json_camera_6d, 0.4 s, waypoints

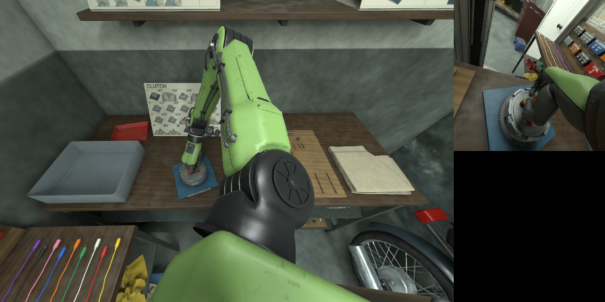R -139 80 690, 0 63 78, -39 71 -58, 5, tips 19 33 106, 18 61 108, 7 45 67, -10 43 58. Base. Head -66 52. Camera 690, 0 -61 -79
{"arm": {"position": [-0.139, 0.080, 0.690], "rotation": [0.920, 0.305, -0.248, -0.393, 0.714, -0.580], "gripper": 0.005, "thumb": [0.019, 0.033, 0.106], "index": [0.018, 0.061, 0.108], "middle": [0.007, 0.045, 0.067], "ring": [-0.010, 0.043, 0.058]}, "base": [0.000, 0.000, 0.000], "head": [-1.153, 0.909]}

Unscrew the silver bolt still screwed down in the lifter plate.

{"arm": {"position": [-0.139, 0.079, 0.690], "rotation": [0.916, 0.313, -0.252, -0.402, 0.713, -0.575], "gripper": 0.000, "thumb": [0.020, 0.041, 0.104], "index": [0.019, 0.051, 0.106], "middle": [0.007, 0.045, 0.069], "ring": [-0.010, 0.043, 0.059]}, "base": [0.000, 0.000, 0.000], "head": [-1.152, 0.909]}
